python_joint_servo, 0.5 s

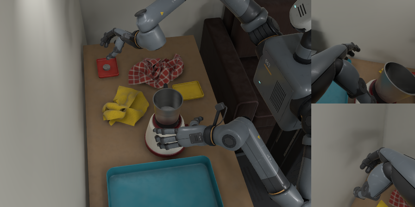R joints 130 59 -120 83 -107 78 -38, 698 -257 358, 68 -4 -73, 7 -99 12, 48, tips 17 14 123, 26 79 124, 6 79 124, -13 40 66. L joints 21 50 -12 141 50 -69 88, 517 80 269, 10 -79 -60, -99 -15 3, 96, tips 17 35 108, 31 -127 109, 6 -128 110, -20 -128 107. Torso joints 591. Camera 769 745 1241, -16 -62 -77, -97 24 1
right.servo_j([2.269, 1.037, -2.091, 1.453, -1.874, 1.370, -0.662])
right.gripper.move(0.048)
right.move_thumb(0.017, 0.014, 0.123)
right.move_index(0.026, 0.079, 0.124)
right.move_middle(0.006, 0.079, 0.124)
right.move_ring(-0.013, 0.040, 0.066)
left.servo_j([0.367, 0.865, -0.217, 2.453, 0.881, -1.201, 1.538])
left.gripper.move(0.096)
left.move_thumb(0.017, 0.035, 0.108)
left.move_index(0.031, -0.127, 0.109)
left.move_middle(0.006, -0.128, 0.110)
left.move_ring(-0.020, -0.128, 0.107)
torso.move(0.591)

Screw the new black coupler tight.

right.move_thumb(0.016, 0.015, 0.123)
right.move_ring(-0.013, 0.040, 0.065)
left.servo_j([0.420, 0.900, -0.215, 2.451, 0.918, -1.264, 1.530])
left.move_thumb(0.017, 0.034, 0.108)
left.move_index(0.032, -0.127, 0.109)
left.move_middle(0.006, -0.127, 0.111)
